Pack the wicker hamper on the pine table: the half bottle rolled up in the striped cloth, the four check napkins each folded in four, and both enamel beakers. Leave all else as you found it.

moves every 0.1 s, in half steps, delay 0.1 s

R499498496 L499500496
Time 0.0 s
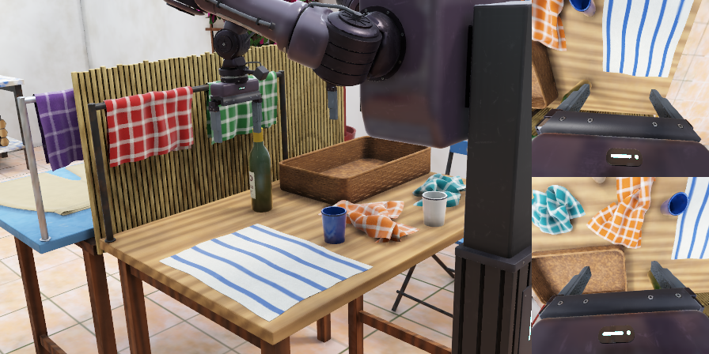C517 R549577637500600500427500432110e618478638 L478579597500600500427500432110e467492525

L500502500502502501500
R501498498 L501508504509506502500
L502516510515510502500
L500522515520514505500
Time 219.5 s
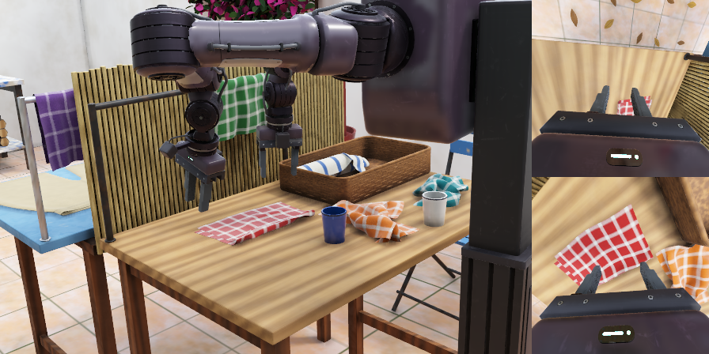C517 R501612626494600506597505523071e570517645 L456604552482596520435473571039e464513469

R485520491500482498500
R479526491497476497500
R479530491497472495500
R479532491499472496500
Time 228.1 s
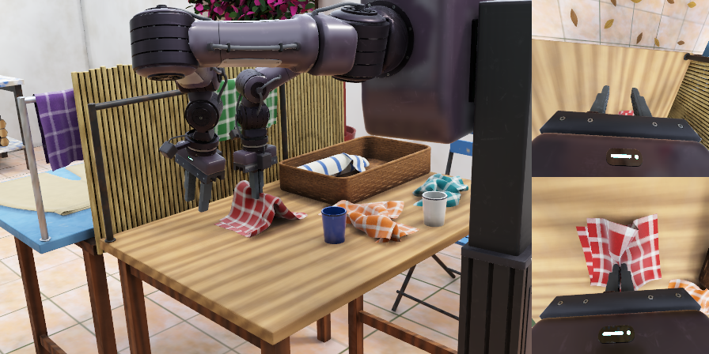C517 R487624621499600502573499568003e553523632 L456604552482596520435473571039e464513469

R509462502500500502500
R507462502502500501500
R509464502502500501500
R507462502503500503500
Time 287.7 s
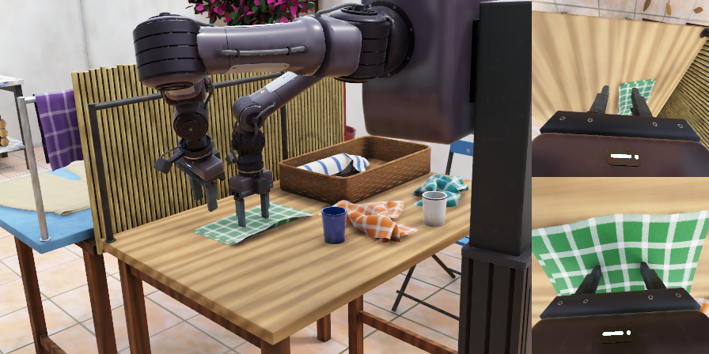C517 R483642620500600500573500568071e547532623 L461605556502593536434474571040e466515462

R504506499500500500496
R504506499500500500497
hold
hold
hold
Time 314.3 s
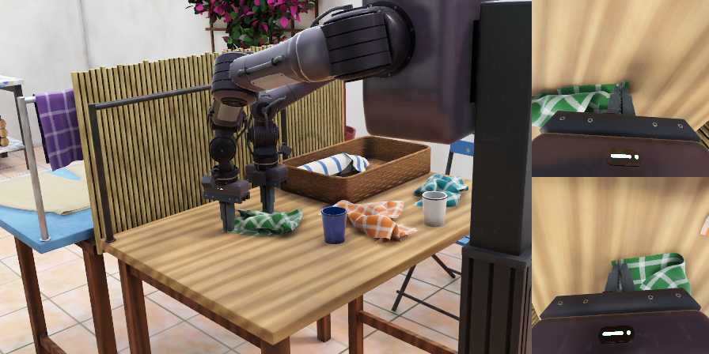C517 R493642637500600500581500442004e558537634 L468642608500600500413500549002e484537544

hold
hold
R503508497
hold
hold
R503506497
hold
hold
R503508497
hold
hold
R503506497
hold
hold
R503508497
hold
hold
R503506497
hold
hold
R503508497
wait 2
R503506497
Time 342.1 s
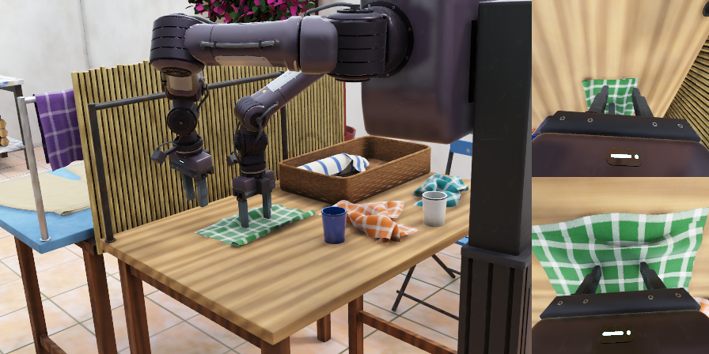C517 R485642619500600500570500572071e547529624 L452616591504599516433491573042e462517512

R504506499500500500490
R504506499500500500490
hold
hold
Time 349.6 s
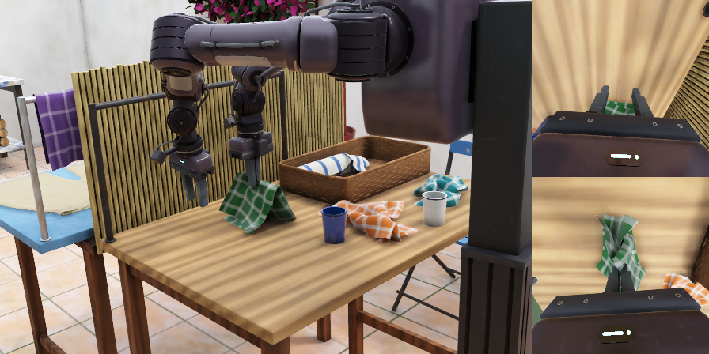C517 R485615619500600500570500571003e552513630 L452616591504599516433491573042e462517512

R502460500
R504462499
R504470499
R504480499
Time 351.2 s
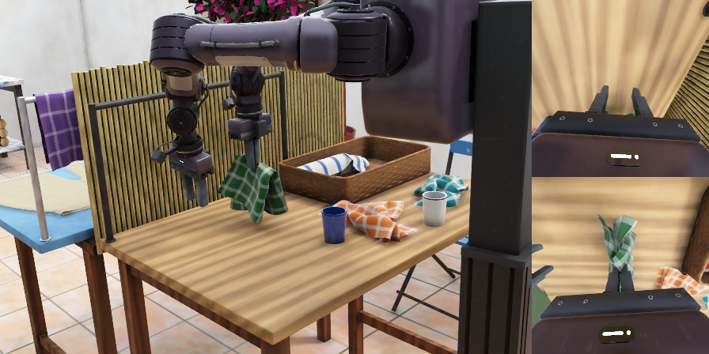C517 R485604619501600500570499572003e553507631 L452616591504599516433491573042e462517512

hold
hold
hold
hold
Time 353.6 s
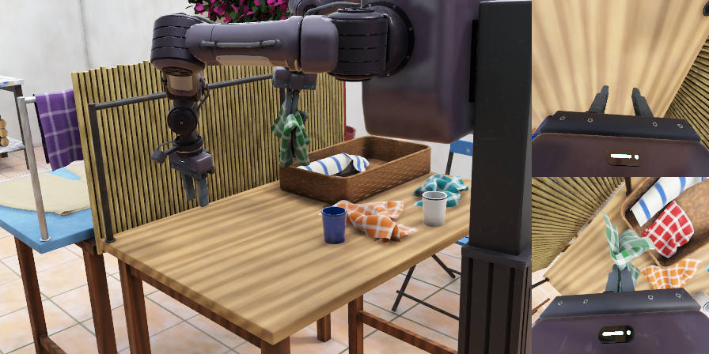C517 R512579654484598514598515511003e595495650 L452616591504599516433491573042e462517512

R542494549500524506500e545504505
R541494547500524506500e538510505
R542494549500524506500e540512504
R542494549500524506500e540512502
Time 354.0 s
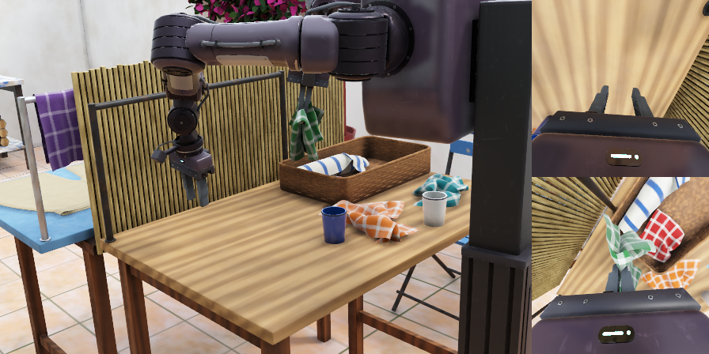C517 R521578665481597517598520492003e607497651 L452616591504599516433491573042e462517512

R544494549500524506500e537512501
R544494549501524506500
R542496549501524506500
R541500547500524506500
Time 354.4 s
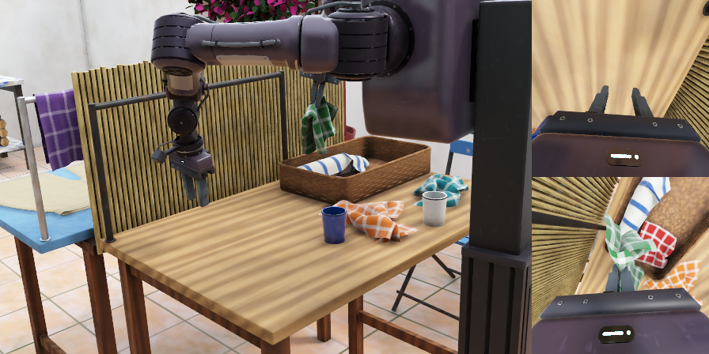C517 R530577677480596520593525474003e617500651 L452616591504599516433491573042e462516512

R541502547502522508500
R541506547502520508500
R543508547501520506500
R543512547503520505500
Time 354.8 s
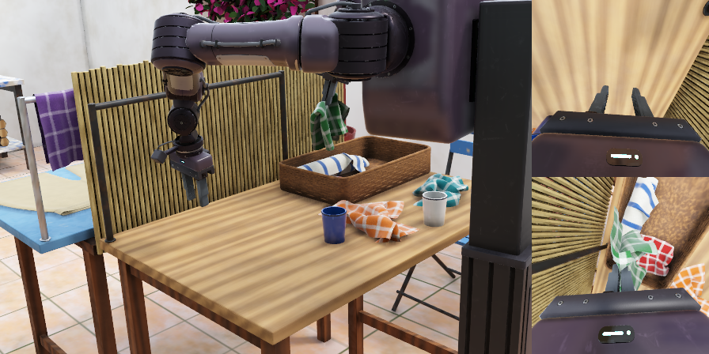C517 R539578688478594524586531459003e625504651 L452616591504599516433491573042e462517512

R541516545503520505500
R541516545503518505500
R541516545503518505500
R541516547503518505500
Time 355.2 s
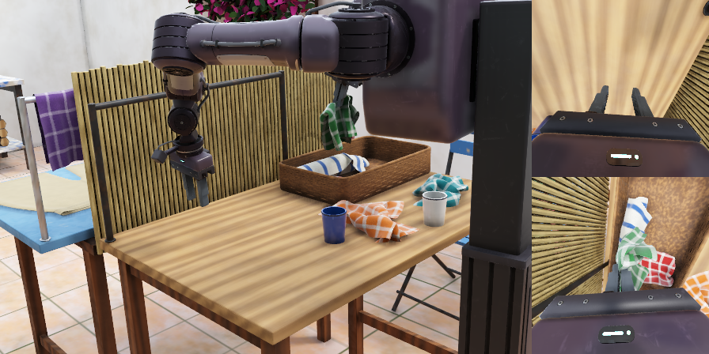C517 R549582700478593529577535447003e632508649 L452616591504599516433491573042e462517512

R541516545503518505500
R540516543505518505500
R540514541505518503500
R529510534503514503500
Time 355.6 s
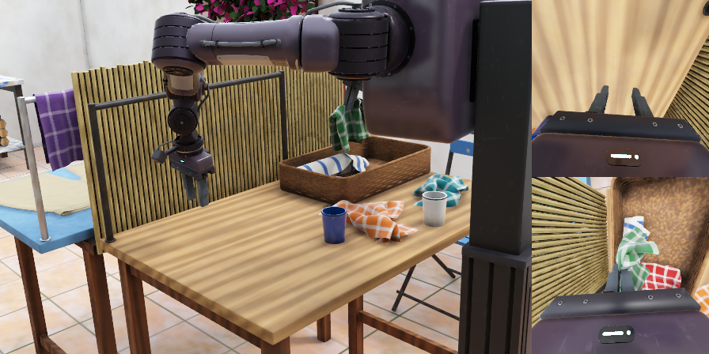C517 R558586711479591535568539438003e636512648 L452616591504599516433491573042e462517512

R520506522501510504500
R510500508
R504498499
hold
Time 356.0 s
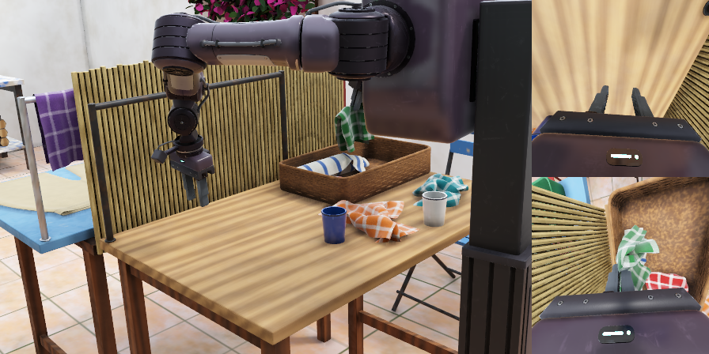C517 R563588716480591537562541433003e637513648 L452616591504599516433491573042e462517512

hold
hold
R499496496
R499496494
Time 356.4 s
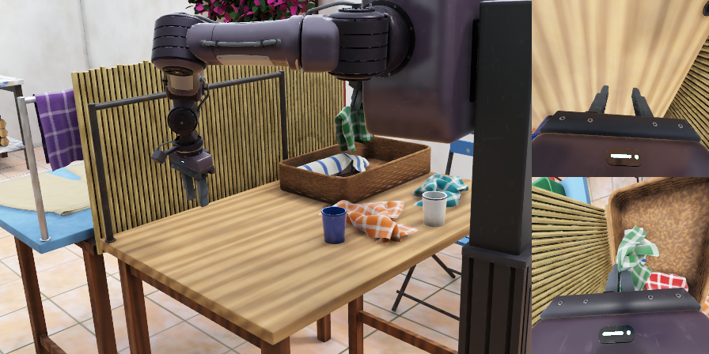C517 R563588716480591537562541433003e637513648 L452616591504599516432491573042e462517512

R498496492
hold
hold
hold
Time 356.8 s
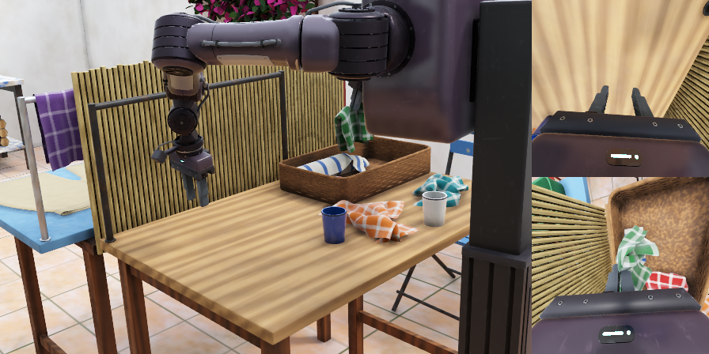C517 R563588716480591537562541433003e637513648 L452616591504599516433491573042e462517512

hold
hold
hold
hold
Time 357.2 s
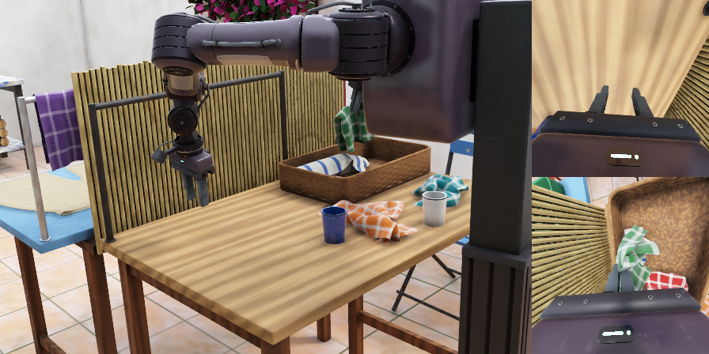C517 R563588716480591537562541433003e637513648 L452616591504599516433491573042e462517512

hold
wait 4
R500498498
R496500501
R493504504502500500500
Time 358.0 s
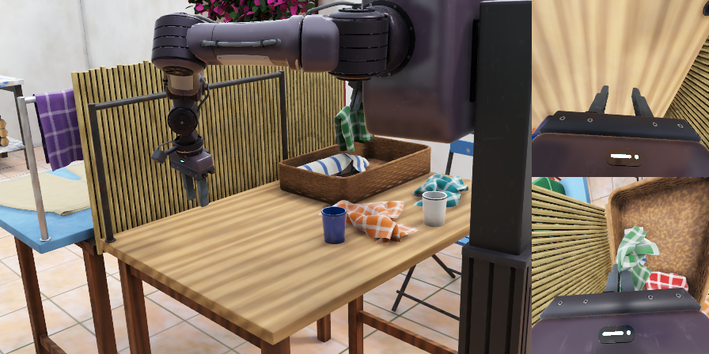C517 R563588716480591537562541433003e637513648 L452616591504599516433491573042e462517512

R488508509
R485510514504502501500e468490512
R484512517
R484512517504502501500
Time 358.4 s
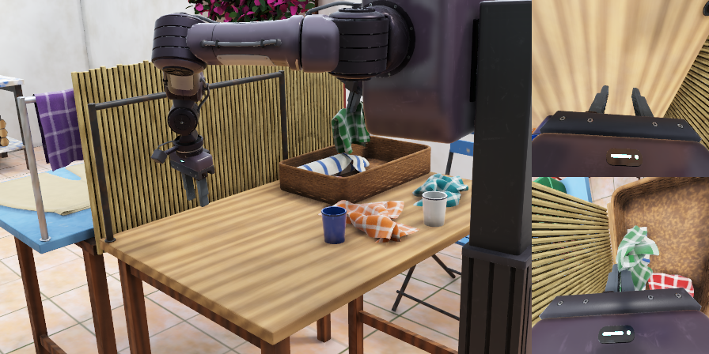C517 R560591719480590539562542434003e633512649 L452616591504599516433491573042e462517512

R487516512
R490516509504500499500
R496518501
R501520496
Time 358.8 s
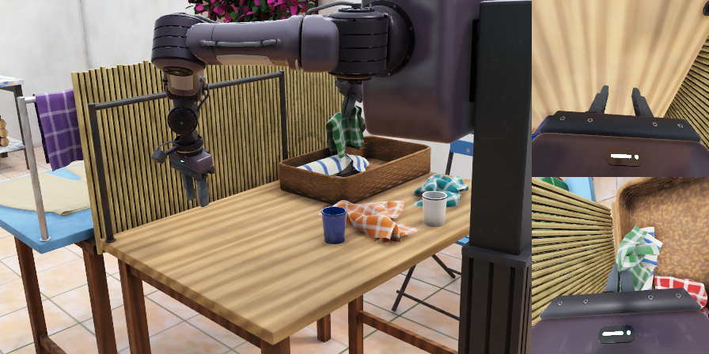C517 R557595722481589541561543434003e628512651 L452616591504599516433491573042e462517512

R506524490e495516503
R509524487
R513524486
R514522484
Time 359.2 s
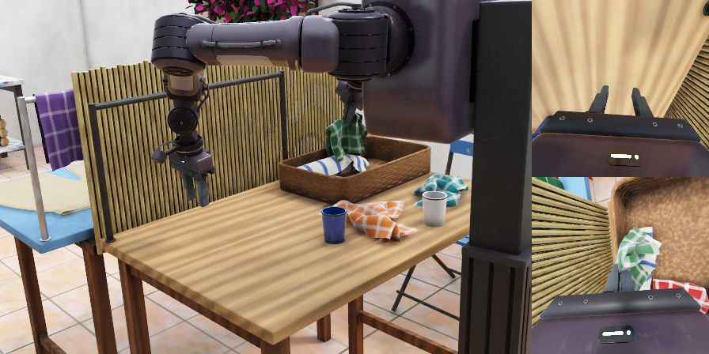C517 R557600721481589541562544434003e629514651 L452616591504599516433491573042e462517512

R514522482
R514520482498500499500
R516520481
R515520480
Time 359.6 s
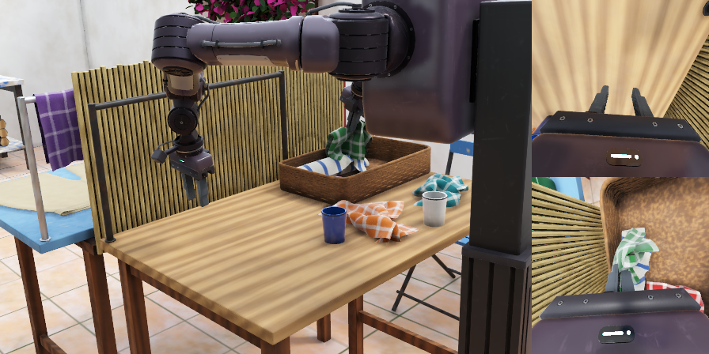C517 R561606718481589541562543434003e632516650 L452616591504599516433491573042e462517512

R517520479500500498500
R518518481
R516520481498500499500
R515520480
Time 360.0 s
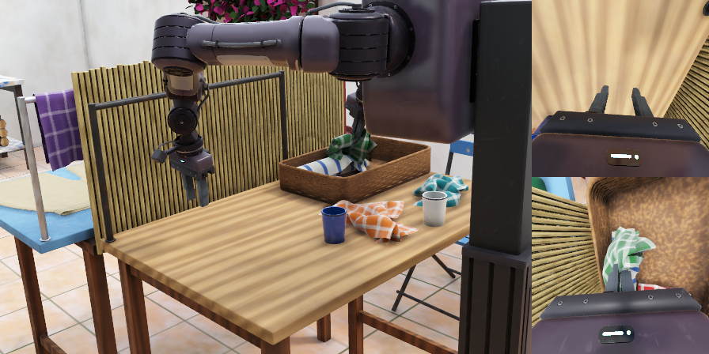C517 R564611715482590540562542434003e634517649 L452616591504599516433491573042e462517512

R515518480
R518518481500500498500
R517518479497500497500
R515518480
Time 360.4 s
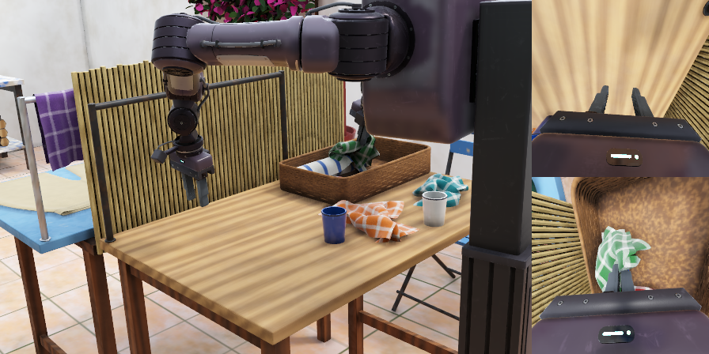C517 R568616711483591539563540433003e637518648 L452616591504599516433491573042e462517512

R517520479498500499500
R517520479498500499500
R515518480498500499500
R517518479
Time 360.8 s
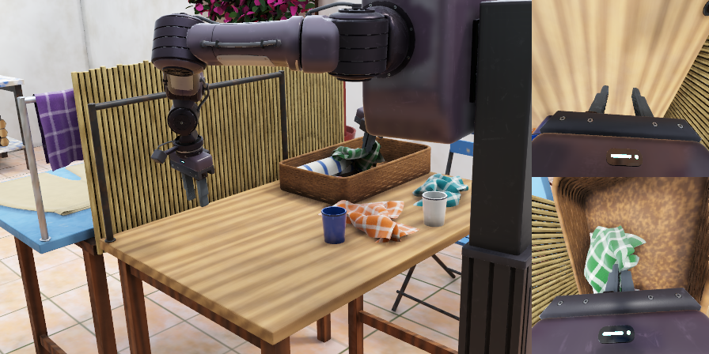C517 R571620707484592537563538432003e639519647 L452616591504599516433491573042e462517512

R517518479499500496500
R518518481497500497500
R515518480498500499500
R517518479497500497500
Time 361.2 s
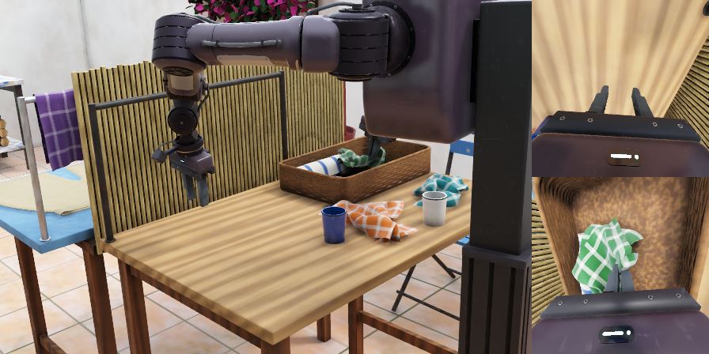C517 R575625703486593535564535432003e640520646 L452616591504599516433491573042e462517512

R519516479495500495500
R519516479495500495500
R519516477495500495500
R519516477494500493500
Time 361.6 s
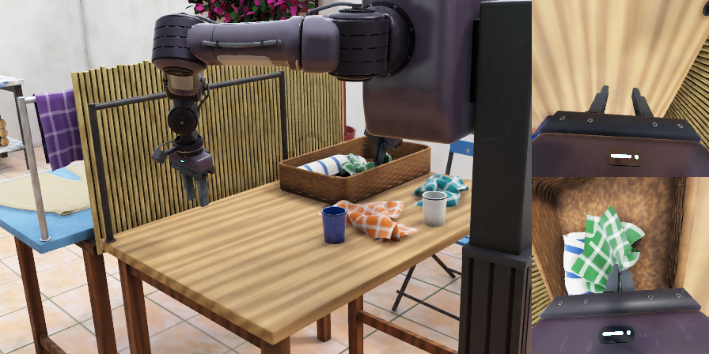C517 R579629699489594532565531431003e641521646 L452616591504599516433491573042e462517512

R519516477494500493500
R519514479495500495500
R516510481495500495500
R511506487
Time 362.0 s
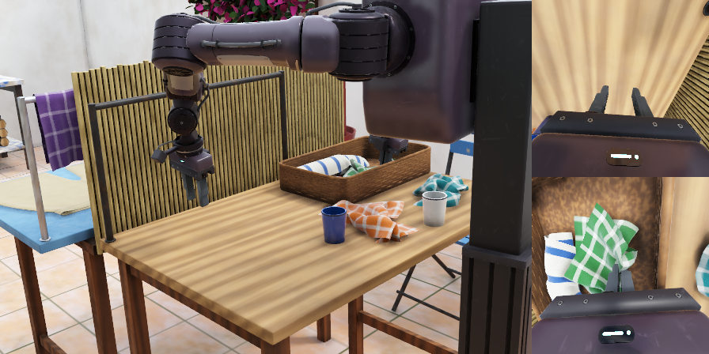C517 R583633694493596528566525429003e641521646 L452616591504599516433491573042e462517512

R504502493498500499500
hold
R500498498
hold
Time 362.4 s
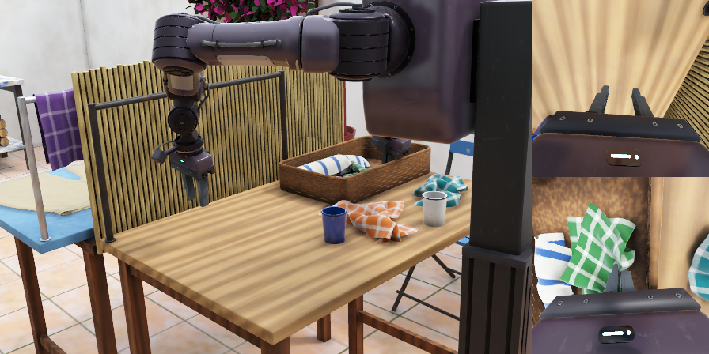C517 R584635693495597525567522429003e641522646 L452616591504599516433491573042e462517512

hold
R505500495500500498500
R506502492497502495500
R508504490494502493500
R507506488492500492505
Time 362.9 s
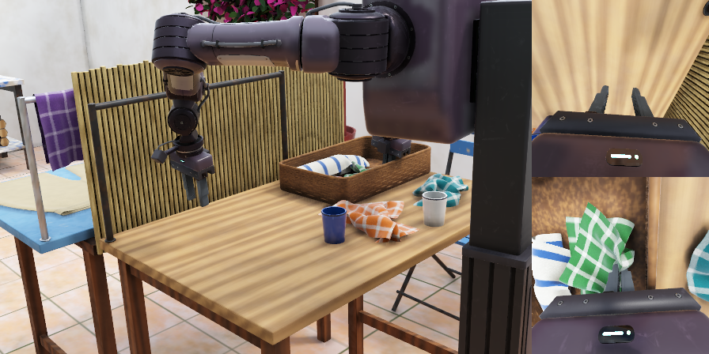C517 R585635692497597524567520428003e640522647 L452616591504599516433491573042e462517512

R506504490492500494500
R503498495495500495508
R503496495
R501494498500500498504
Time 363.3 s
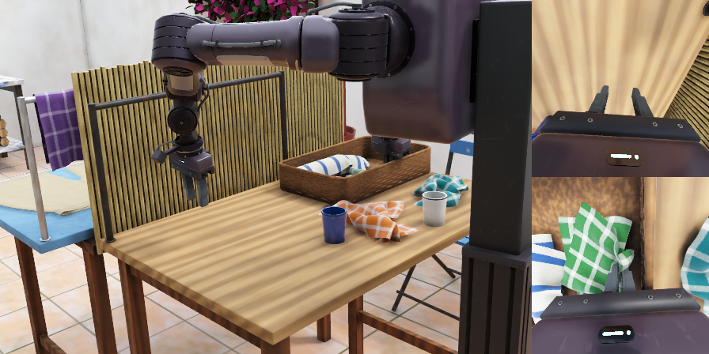C517 R586636691502598519567513427011e637522648 L452616591504599516433491573042e462517512

R501492498500500498500
R501490496498500499500
R501486496497500497500
R501480498497500497503
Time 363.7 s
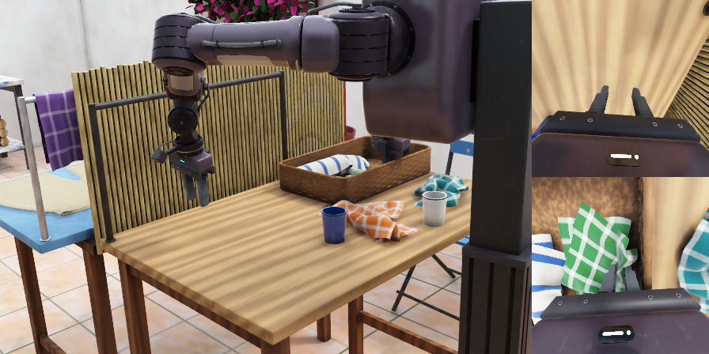C517 R586635690503598518567511427015e636522648 L452616591504599516433491573042e462517512

R501474498
R501474496498500499500
R499474496
R497474497
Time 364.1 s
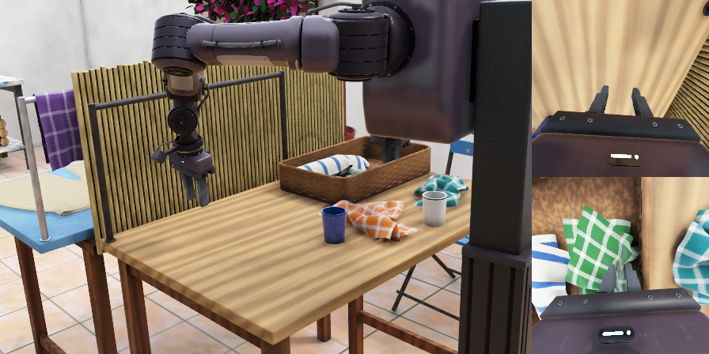C517 R586631690505599516568508427018e637521648 L452616591504599516433491573042e462517512

R496474499502500500500
R496474499502500501503
R497474497502500501500
R495474497502500501505
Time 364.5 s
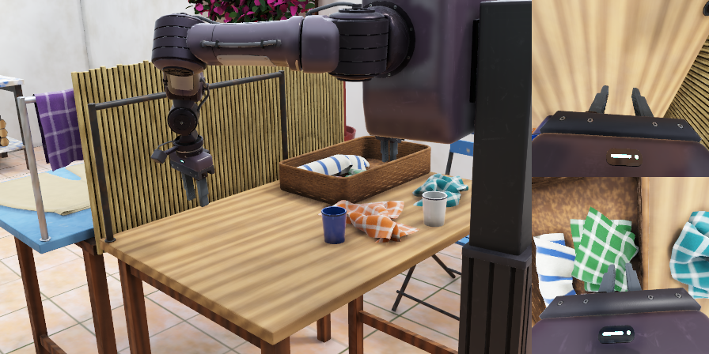C517 R585625690504599516568509427018e639520647 L452616591504599516433491573042e462517512

R494474500503500503500
R494474500503500503506
R494474500505500503500
R492474500505500505500
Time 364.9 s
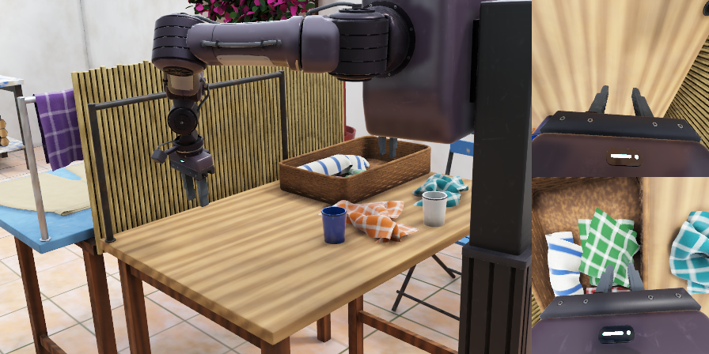C517 R584620691502598518567512427025e642519646 L452616591504599516433491573042e462517512

R489474499505500505500
R489476499505500505504
R489476499505500505500
R492476500505500505500
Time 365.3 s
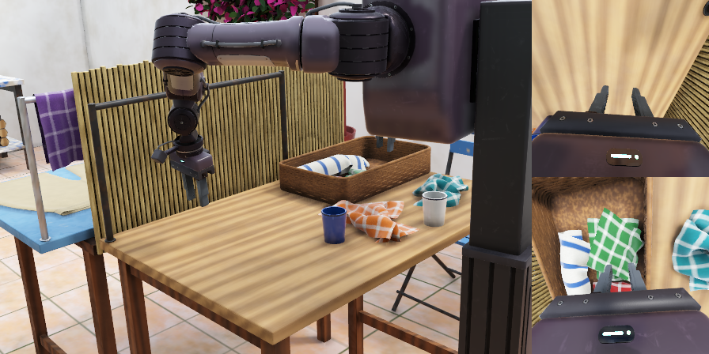C517 R582615691499598522567517428029e644519644 L452616591504599516433491573042e462517512

R494480500
R496488499502500501500
R498494499
hold
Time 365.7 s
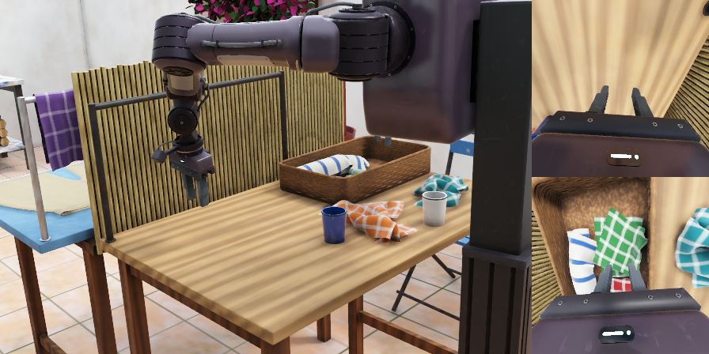C517 R580611692496597525566521428029e646519643 L452616591504599516433491573042e462517512

hold
R498500499498494499503
R494502500498488499505
R489506505495480497500
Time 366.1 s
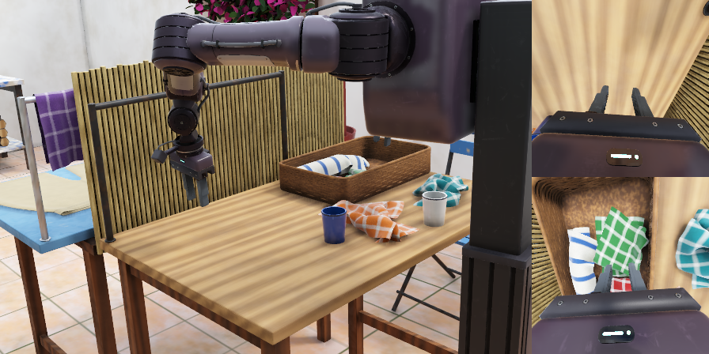C517 R580611692496597524569520430029e645519643 L452616591504599516433491573042e462517512

R487508505493474496508
R483508506493470496500
R484510508493468496503
R486510508493470496500
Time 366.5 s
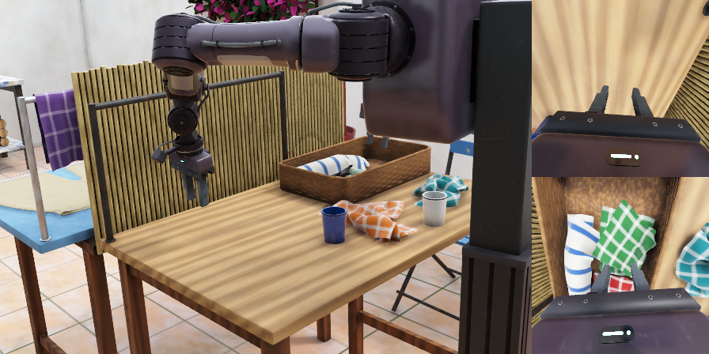C517 R576613694495598518582514445040e641519646 L452616591504599516433491573042e462517512

R485508506495470495500
R485508506495468495500
R486510508492470494505
R486510508492470494500
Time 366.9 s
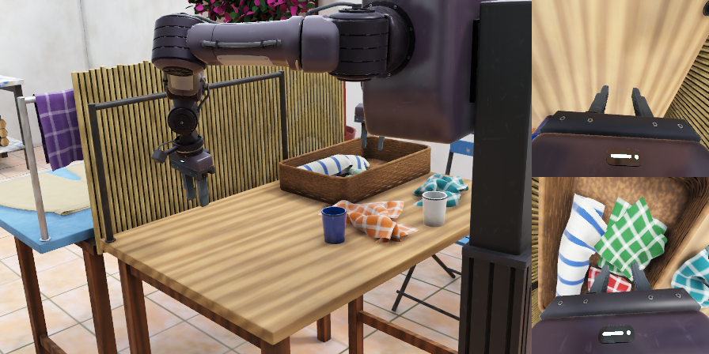C517 R573616696495599511594508466044e634518649 L452616591504599516433491573042e462517512

R485510506493470496503
R485508506493470496500
R486508508493470496500e446496514
R487512507495468495500e445496510
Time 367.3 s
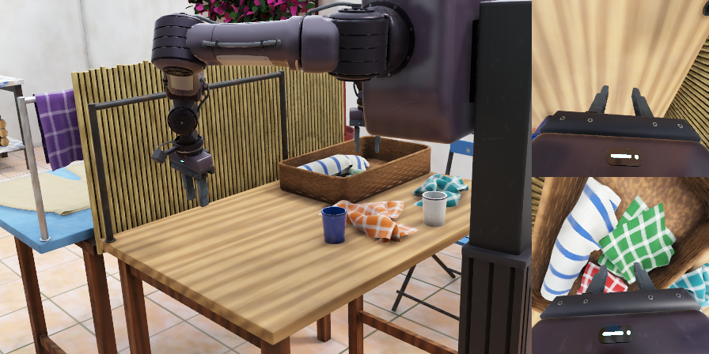C517 R569619698497600504599503489048e625519652 L452616591504599516433491573042e462517512

R487514507497468497500
R489518505497470497500
R493522504498470499503
R493526504500468500500
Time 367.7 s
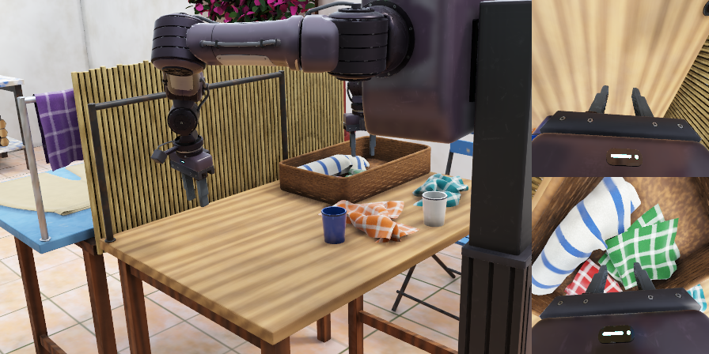C517 R567623701500600500599500513048e616518654 L452616591504599516433491573042e462517512

R495526503500468500500
R495528503500472500500
R494530501500476500500
R496534501502482500500e473528499
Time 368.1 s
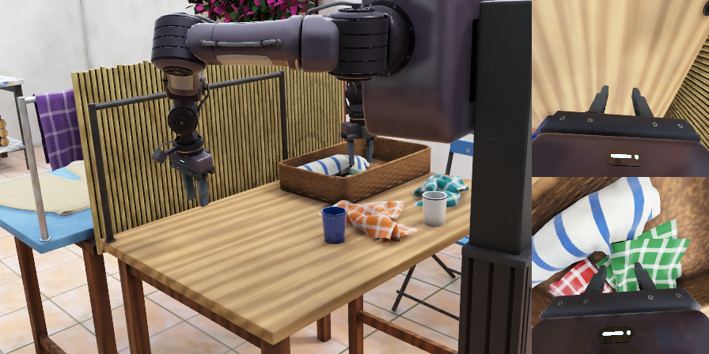C517 R565630702500600499593500536051e610521654 L452616591504599516433491573042e462516512

R500534498502490500500
R501528498
R500518498500500502500
R501508496
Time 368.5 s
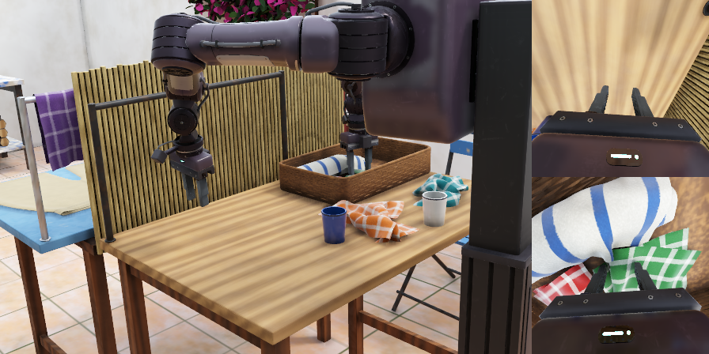C517 R565637703500600500591500542051e606526654 L452616591504599516433491573042e462517512

hold
hold
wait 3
R499498496500500500490
R495498495502500500490
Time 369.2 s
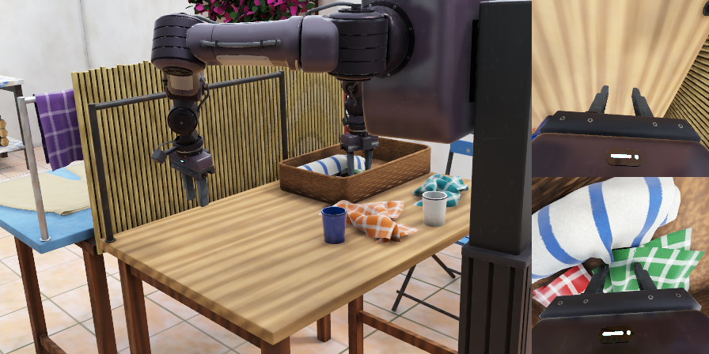C517 R565638702500600500591500542051e606527654 L452616591504599516433491573042e462517512

R494496493502500500490
R494496493500500500490
R494498493500500500485
R494498493500500500490
